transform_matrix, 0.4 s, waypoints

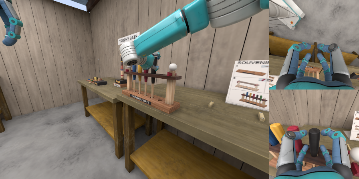R 695 -240 240, 66 -74 -13, -59 -41 -70, 53, tips 0 -33 123, 33 0 123, 0 34 123, -33 0 124. L 466 233 289, 3 -1 -100, -1 100 -1, 28, tips 0 20 123, 21 0 123, 0 -21 123, -21 0 123. Base. Head -12 15. Camera 169 -20 235, 94 -20 -26, -21 -98 0
right matrix: -0.457 -0.592 0.664 0.695 -0.541 -0.407 -0.736 -0.240 0.706 -0.696 -0.134 0.240; gripper: 0.053; thumb: 0.000 -0.033 0.123; index: 0.033 0.000 0.123; middle: 0.000 0.034 0.123; ring: -0.033 0.000 0.124
left matrix: -1.000 -0.006 0.030 0.466 -0.007 1.000 -0.009 0.233 -0.030 -0.009 -1.000 0.289; gripper: 0.028; thumb: 0.000 0.020 0.123; index: 0.021 0.000 0.123; middle: 0.000 -0.021 0.123; ring: -0.021 0.000 0.123
base: 0.000 0.000 0.000
head: -0.211 0.262

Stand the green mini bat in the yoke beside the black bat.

right matrix: -0.457 -0.592 0.664 0.695 -0.541 -0.407 -0.736 -0.240 0.706 -0.696 -0.134 0.245; gripper: 0.054; thumb: 0.000 -0.034 0.124; index: 0.035 0.000 0.123; middle: 0.000 0.035 0.123; ring: -0.034 0.000 0.123
left matrix: -1.000 -0.006 0.030 0.465 -0.007 1.000 -0.009 0.233 -0.030 -0.009 -1.000 0.290; thumb: 0.000 0.019 0.123; index: 0.020 0.000 0.123
base: -0.001 0.000 -0.001
